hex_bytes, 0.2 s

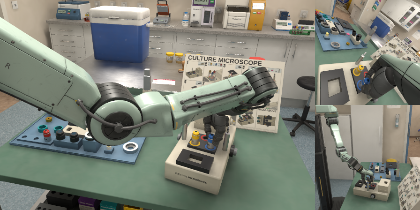R 186 442 656, 0 100 2, -28 -2 96, 8, tips 19 37 149, 21 76 150, 8 53 84, -13 51 74. Camera 561, 1 45 89, 100 -3 0

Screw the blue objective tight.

800800800800800800E187FC7C47F580A8307F4800800800800800800
